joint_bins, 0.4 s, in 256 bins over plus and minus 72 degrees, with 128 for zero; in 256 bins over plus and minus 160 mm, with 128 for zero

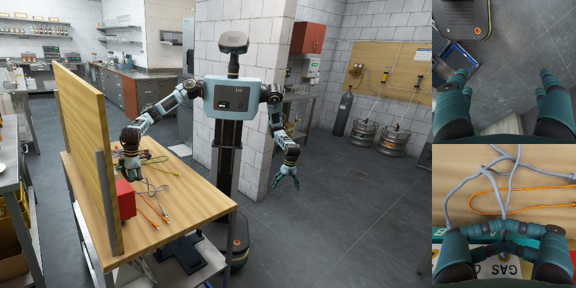R joints 44 46 -36 69 52 -91 -36, 544 -421 956, 6 -6 -100, 73 69 0, 0, tips 19 -6 109, 19 7 109, -19 5 107, -19 -4 106. L joints -29 14 14 121 18 -95 -94, 271 340 834, 0 0 -100, 0 100 0, 112, tips 19 66 131, 19 -66 131, -19 -66 131, -19 66 131. Torso joints 814. Base. Camera 1418 -18 1540, -92 -4 -39, -6 100 5

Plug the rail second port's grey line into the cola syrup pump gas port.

132 126 127 120 127 129 123 0 128 128 129 128 128 129 128 128 128 128 128 128 128 128 128 128 128 128 128 255 128 128 128 128 128 128 128 128 128 128 128 128 128 128 128 128
